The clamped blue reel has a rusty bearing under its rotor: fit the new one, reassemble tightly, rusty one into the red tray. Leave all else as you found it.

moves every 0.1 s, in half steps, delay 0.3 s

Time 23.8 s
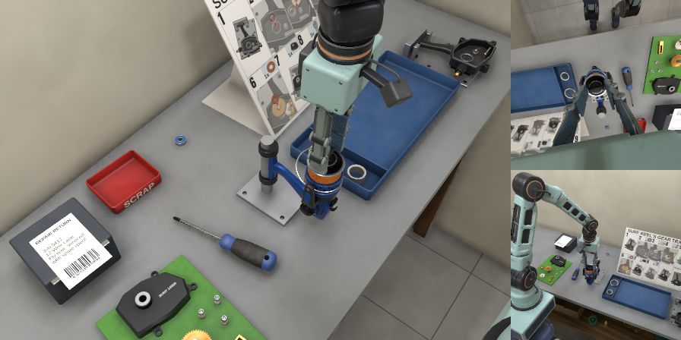C551 R521636368500600500445500416036e539505308

hold
R500500500500476500500
R500500500500434500500
R500500500500402500500
R500500500500392500500
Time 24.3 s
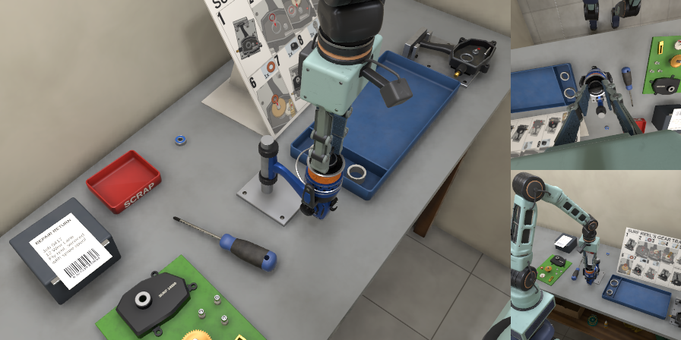C551 R521636368500600500447500415031e539505308

R500500500502394499500
R500500500502392499500
R500500500502392499500
R500500500502392499500
R500500500500392500500
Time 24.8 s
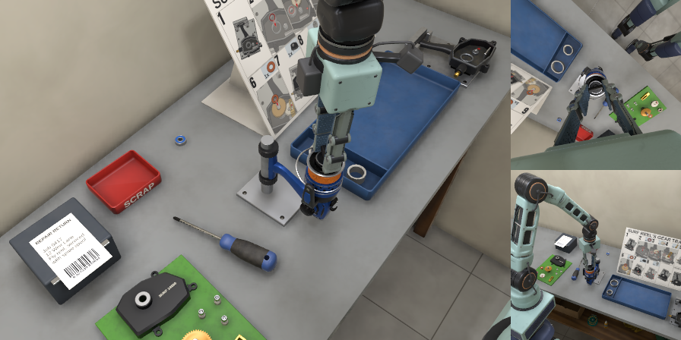C551 R521636368500600500534500406031e543504310

R500500500500392500500
R500500500501392502500
R500500500501392502500
R500500500501394502500
R500500500501394502500
